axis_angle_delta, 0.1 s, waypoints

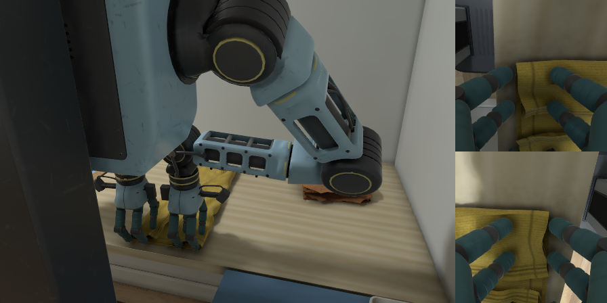R 210 -77 23, 6 0 -100, -99 -8 -6, 32, tips 19 -24 131, 19 24 131, -19 24 131, -19 -24 131. L 199 39 24, 7 1 -100, 99 8 7, 32, tips 19 24 131, 19 -24 131, -19 -24 131, -19 24 131. Base. Camera -339 -333 465, 89 27 -38, 28 -96 -2

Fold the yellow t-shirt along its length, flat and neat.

right position: 0.0 0.0 -0.6; rotation: 0.44 -0.01 0.90 0.4; gripper: 3.1; thumb: 0.0 0.0 0.0; index: 0.0 0.0 0.0; middle: 0.0 0.0 0.0; ring: 0.0 0.0 0.0
left position: 0.1 -0.5 -0.6; rotation: -0.89 -0.18 -0.43 0.1; gripper: 3.2; thumb: 0.0 0.0 0.0; index: 0.0 0.0 0.0; middle: 0.0 0.0 0.0; ring: 0.0 0.0 0.0
base: 0.0 0.0 0.0
